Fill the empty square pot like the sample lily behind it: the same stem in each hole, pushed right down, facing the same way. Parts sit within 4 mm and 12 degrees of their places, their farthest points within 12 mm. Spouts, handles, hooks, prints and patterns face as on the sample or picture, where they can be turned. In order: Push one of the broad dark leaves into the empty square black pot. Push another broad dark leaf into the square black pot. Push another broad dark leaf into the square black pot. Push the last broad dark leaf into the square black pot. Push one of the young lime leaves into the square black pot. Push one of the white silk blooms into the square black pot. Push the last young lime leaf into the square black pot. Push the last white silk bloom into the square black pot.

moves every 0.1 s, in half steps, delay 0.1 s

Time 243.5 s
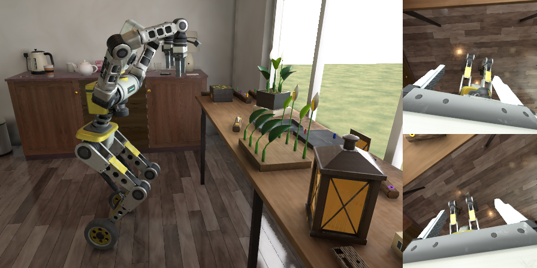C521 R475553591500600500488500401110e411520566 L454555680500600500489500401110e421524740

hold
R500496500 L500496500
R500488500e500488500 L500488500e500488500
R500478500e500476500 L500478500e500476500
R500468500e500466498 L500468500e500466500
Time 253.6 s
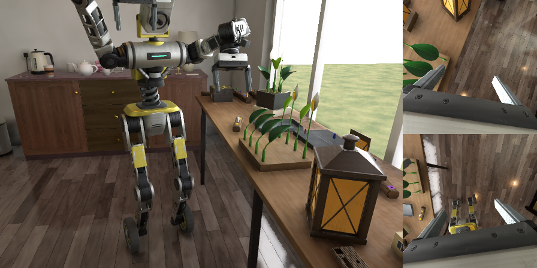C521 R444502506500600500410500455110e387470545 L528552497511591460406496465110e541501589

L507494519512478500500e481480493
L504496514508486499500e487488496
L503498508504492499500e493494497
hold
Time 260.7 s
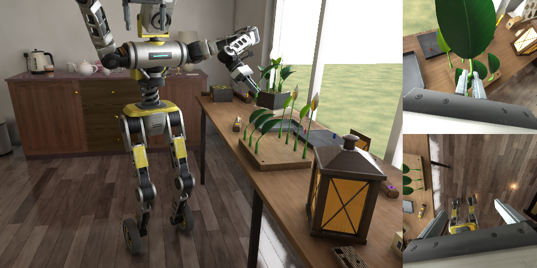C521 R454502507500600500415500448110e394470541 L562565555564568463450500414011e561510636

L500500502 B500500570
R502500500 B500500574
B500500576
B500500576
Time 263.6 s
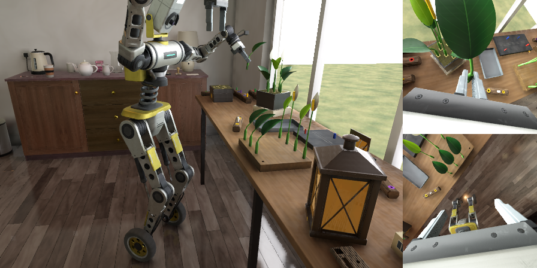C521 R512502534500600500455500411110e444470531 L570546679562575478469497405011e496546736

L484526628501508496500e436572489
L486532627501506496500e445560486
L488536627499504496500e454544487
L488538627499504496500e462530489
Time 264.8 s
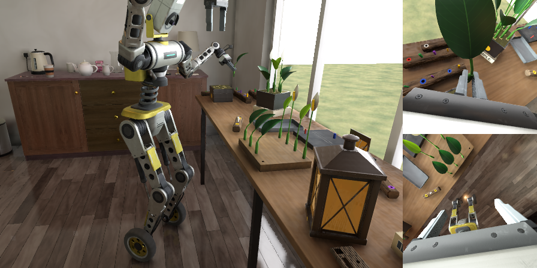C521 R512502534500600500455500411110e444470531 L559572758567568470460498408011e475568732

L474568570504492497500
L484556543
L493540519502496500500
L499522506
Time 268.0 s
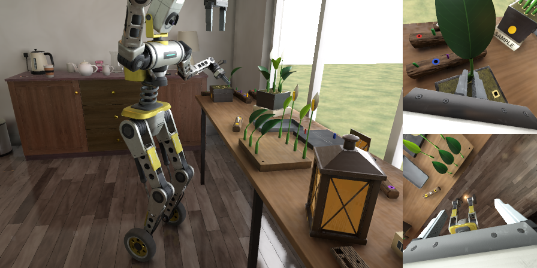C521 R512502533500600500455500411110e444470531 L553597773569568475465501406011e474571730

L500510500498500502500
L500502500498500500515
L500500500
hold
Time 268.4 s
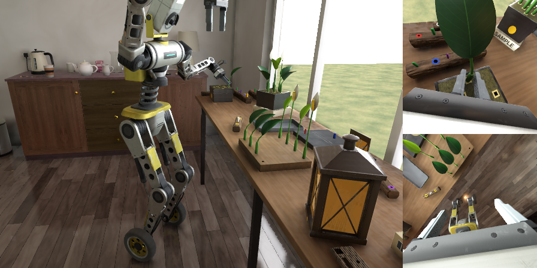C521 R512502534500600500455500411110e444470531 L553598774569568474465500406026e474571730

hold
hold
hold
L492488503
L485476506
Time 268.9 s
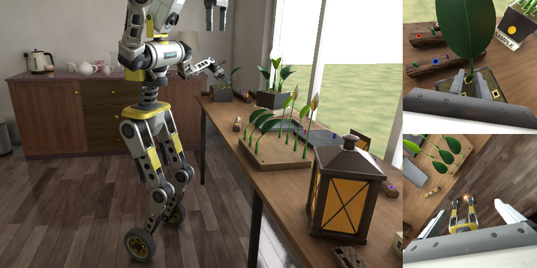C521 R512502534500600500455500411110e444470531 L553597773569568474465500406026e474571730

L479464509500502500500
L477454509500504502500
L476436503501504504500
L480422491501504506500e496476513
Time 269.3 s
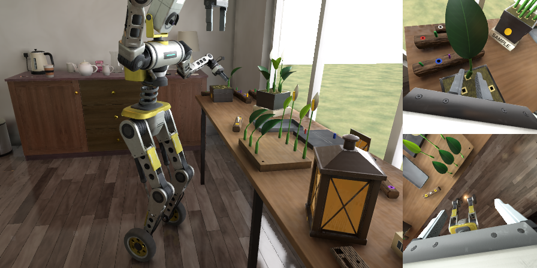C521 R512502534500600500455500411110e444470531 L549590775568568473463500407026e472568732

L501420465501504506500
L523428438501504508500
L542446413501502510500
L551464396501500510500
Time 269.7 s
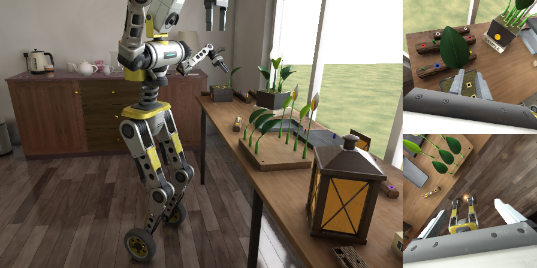C521 R512502534500600500455500411110e444470531 L549574768564572472461499408026e471564734

L552482385501498510500
L549494380501496510500e511514494
L545502378503494508500e513512494
L539506377503494508500e514504498
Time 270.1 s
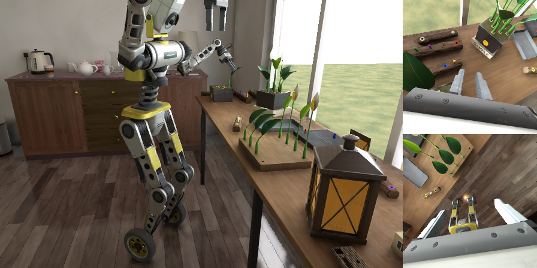C521 R512502534500600500455500411110e444470531 L560569744558577475463498407026e473566733

L534510374501494508500e518496501
L530512374501494508500e527490504
L526512373501494508500e533480507
L522514372503494508500e542472508
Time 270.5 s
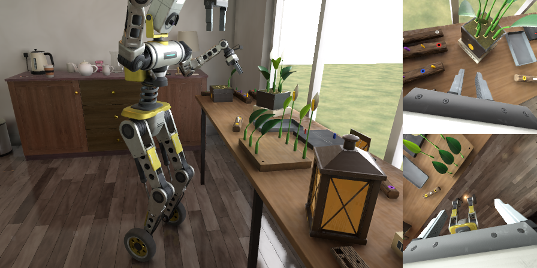C521 R512502534500600500455500411110e444470531 L567570718554581480468498405026e477565733

L518514372503494506500e552462509
L512512371501494506500e562448509
L508512372501492506500e574418509
L504512372501492506500e582386506
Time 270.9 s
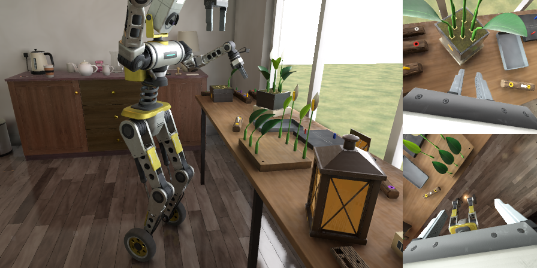C521 R512502534500600500455500411110e444470531 L570573690551585484472499404026e488557735

L497514371501494506500e597374488
L493514368501496506500
L487514367501496506500
L485512369501494506500
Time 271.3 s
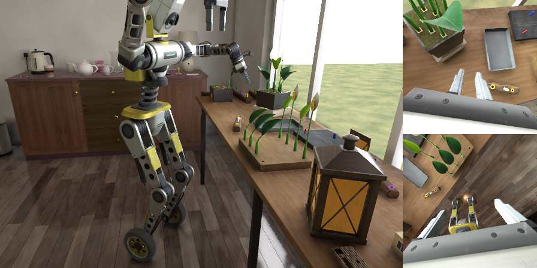C521 R512502534500600500455500411110e444470531 L570576663548587488477499403026e508532732

L479512370499494506500
L473510373499496504500
L468510375501496504500e577450376
L464512376501496504500e565460365
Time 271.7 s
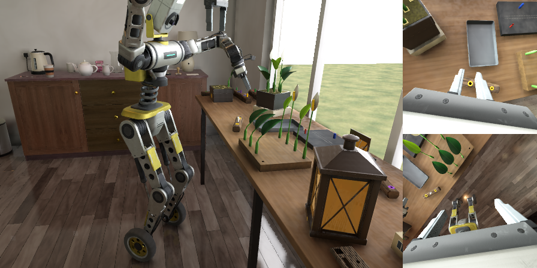C521 R512502534500600500455500411110e444470531 L565579635545589491481499402026e531517710

L460512375500496502500e553476361
L454514377498496502500e536486361
L450516380498496502500e522492361
L450516380e510502361
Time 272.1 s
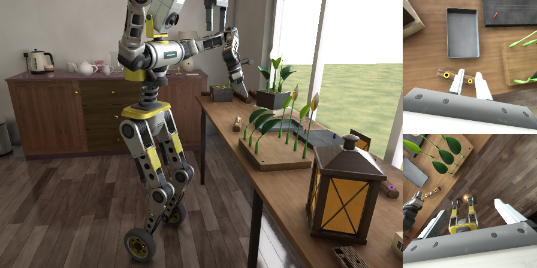C521 R512502534500600500455500411110e444470531 L556581608543590493485500401026e542510680

L448522380500498502500e498510363
L450526382500498502500
L457534383500498502500
L465544384501498504500
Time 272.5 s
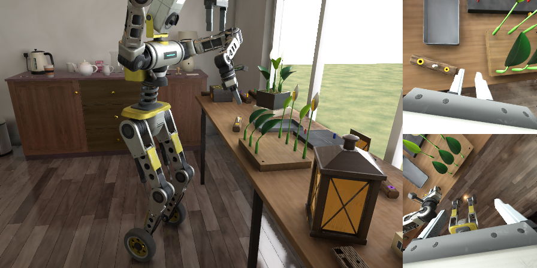C521 R512502534500600500455500411110e444470531 L545586583542591495487500401026e542512651

L476558390499498504500e464552392
L490568402499500504500e463556412
L506566430498500502500e468552436
L520556459e481546464
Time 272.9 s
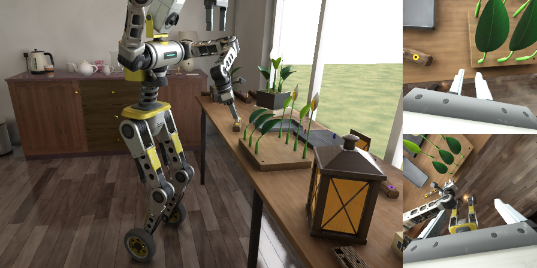C521 R512502534500600500455500411110e444470531 L540598559539592496489500401026e535523627

L521536481e492530485
L517520491
L508508497500500500500
hold
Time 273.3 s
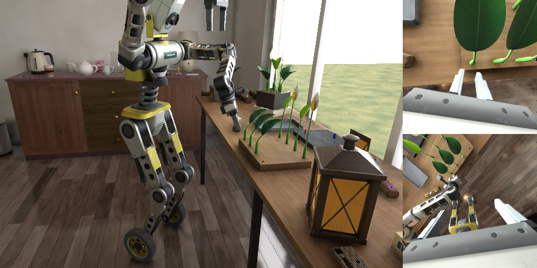C521 R512502534500600500455500411110e444469531 L543606553539592495489500401026e532530622

hold
hold
hold
L512510496
L521518493
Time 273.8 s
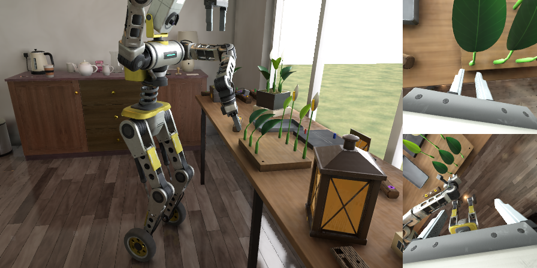C521 R512502534500600500455500411110e444470531 L543607553539592496490500401026e532530622

L527526494
L532524495500498500500
L526518498
L516510498
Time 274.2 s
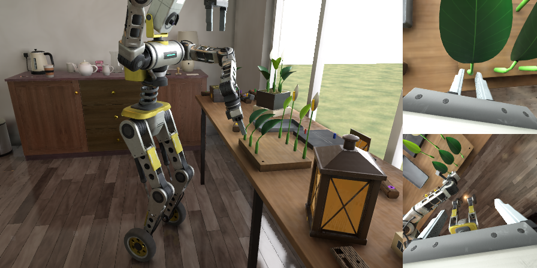C521 R512502534500600500455500411110e444470531 L549612552539592496491500400026e531535621

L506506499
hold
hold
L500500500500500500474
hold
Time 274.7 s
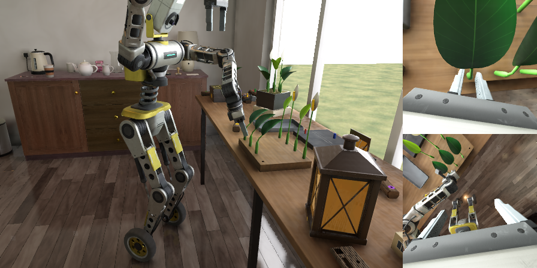C521 R512502534500600500455500411110e444470531 L551613552539592496490500400026e531536621

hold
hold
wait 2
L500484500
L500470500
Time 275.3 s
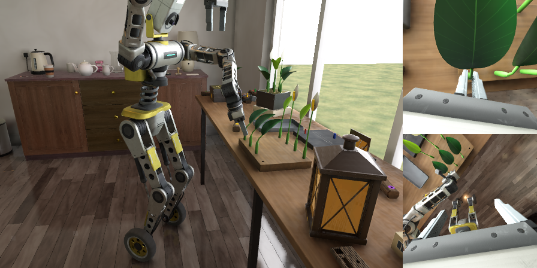C521 R512502534500600500455500411110e444470531 L551613552539592496490500400011e531536621

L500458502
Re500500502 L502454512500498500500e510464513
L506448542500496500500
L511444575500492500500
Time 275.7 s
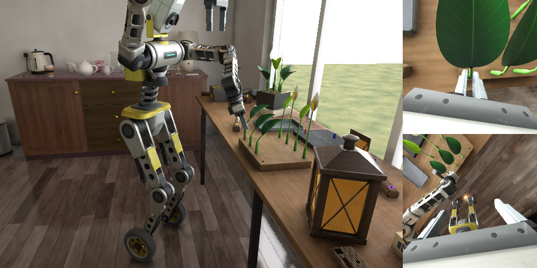C521 R512502534500600500455500411110e444470531 L551605552539592496491500400013e532531623

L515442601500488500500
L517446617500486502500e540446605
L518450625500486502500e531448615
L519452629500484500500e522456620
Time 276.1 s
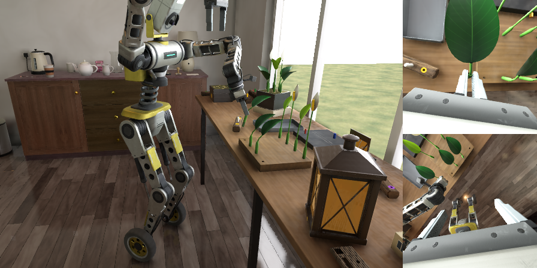C521 R512502534500600500455500411110e444469531 L554593572539592499498499400011e541520641

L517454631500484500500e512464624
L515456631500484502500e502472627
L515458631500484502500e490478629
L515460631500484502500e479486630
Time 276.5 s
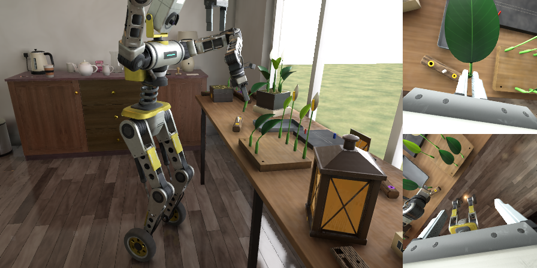C521 R512502534500600500455500411110e444469531 L557583599539592502509498400011e544511667

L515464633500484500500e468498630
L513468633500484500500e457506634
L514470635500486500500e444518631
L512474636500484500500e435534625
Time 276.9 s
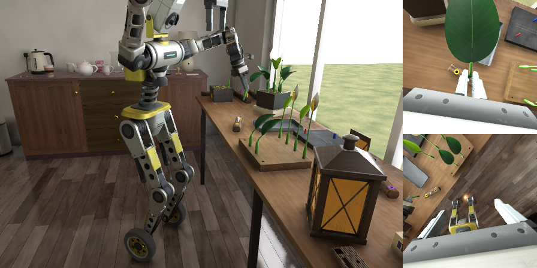C521 R512502534500600500455500411110e444470531 L560575627538592505520497402011e537510696

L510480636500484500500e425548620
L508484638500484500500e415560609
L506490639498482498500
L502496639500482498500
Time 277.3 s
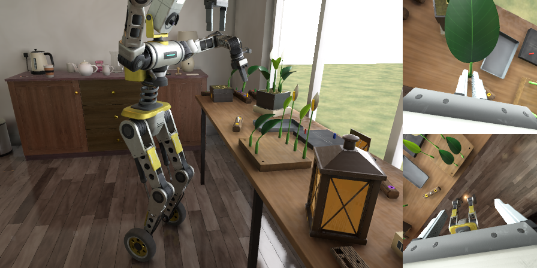C521 R512502534500600500455500411110e444470531 L563570656537592507531495405011e522520721

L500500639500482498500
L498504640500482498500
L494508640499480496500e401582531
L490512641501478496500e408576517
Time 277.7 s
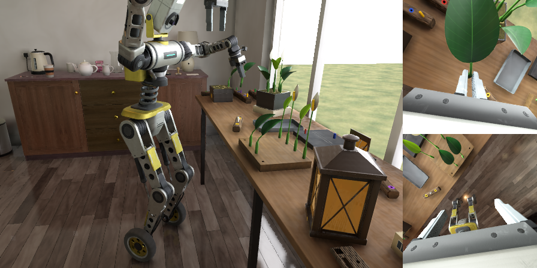C521 R512502534500600500455500411110e444470531 L563569685538592510543492410011e500538735

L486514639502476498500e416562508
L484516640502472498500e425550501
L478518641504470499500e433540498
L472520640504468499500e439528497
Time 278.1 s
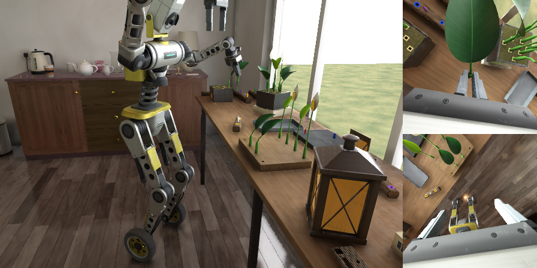C521 R512502534500600500455500411110e444469531 L560572714538591516557491419011e482552738

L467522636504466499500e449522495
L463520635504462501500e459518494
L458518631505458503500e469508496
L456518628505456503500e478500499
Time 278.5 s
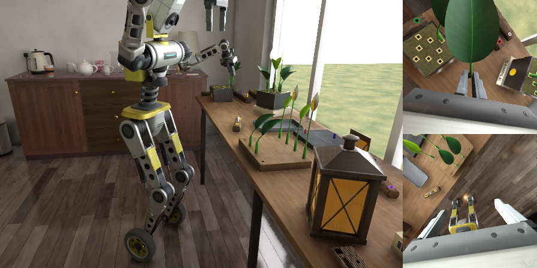C521 R512502534500600500455500411110e444470531 L553576743533591527576492435011e471557737

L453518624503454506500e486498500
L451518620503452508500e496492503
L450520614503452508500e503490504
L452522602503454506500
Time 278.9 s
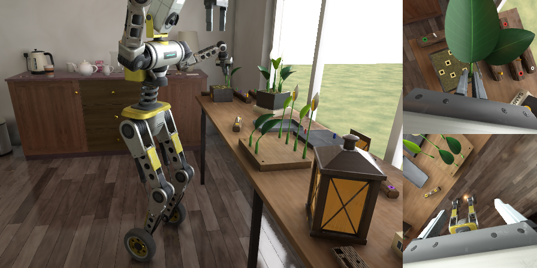C521 R512502534500600500455500411110e444470531 L544580769518591537593496463011e468557737

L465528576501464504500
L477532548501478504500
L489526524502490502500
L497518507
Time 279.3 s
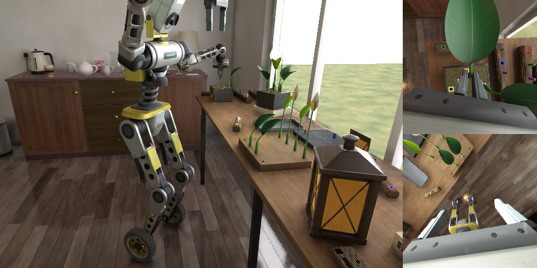C521 R512502534500600500455500411110e444470531 L536586785505592540599499488011e469555737

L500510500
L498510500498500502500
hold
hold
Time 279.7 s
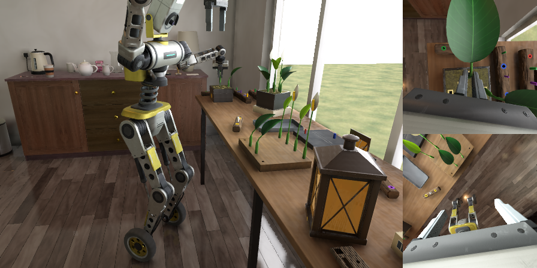C521 R512502534500600500455500411110e444470531 L536587786505591541599499490011e469556737

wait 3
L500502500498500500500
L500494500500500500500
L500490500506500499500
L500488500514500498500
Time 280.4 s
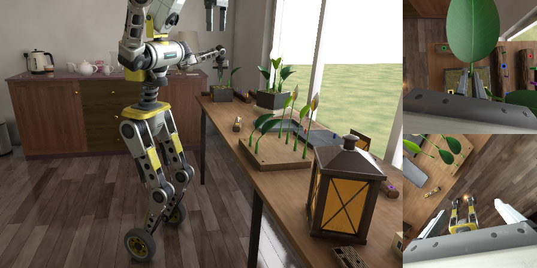C521 R512502534500600500455500411110e444470531 L536587786505591541600499490011e469556737

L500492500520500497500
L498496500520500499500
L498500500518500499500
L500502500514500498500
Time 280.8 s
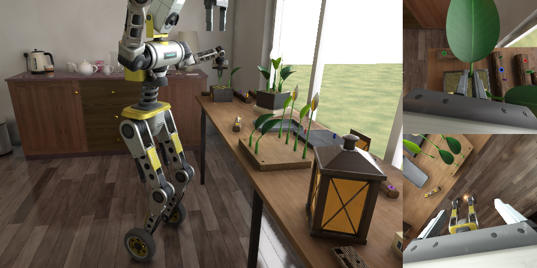C521 R512502534500600500455500411110e444470531 L536585786506584553599499490011e466556737

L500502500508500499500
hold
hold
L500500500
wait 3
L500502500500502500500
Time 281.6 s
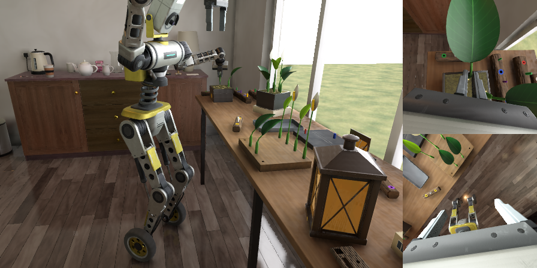C521 R512502534500600500455500411110e444470531 L536585787507582558599499490011e464556737

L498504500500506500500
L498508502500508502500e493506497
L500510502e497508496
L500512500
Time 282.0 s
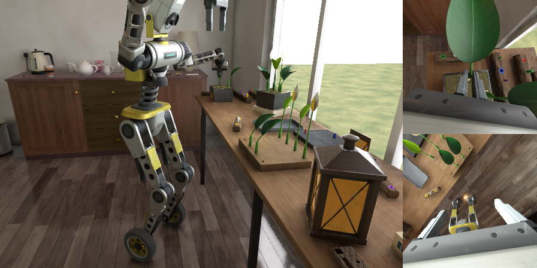C521 R512502534500600500455500411110e444470531 L535587787508581557599500486011e463557736

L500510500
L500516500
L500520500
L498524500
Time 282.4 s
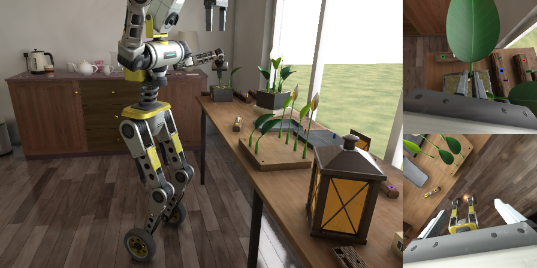C521 R512502533500600500455500411110e444469531 L536587787509581559599500486011e463557736

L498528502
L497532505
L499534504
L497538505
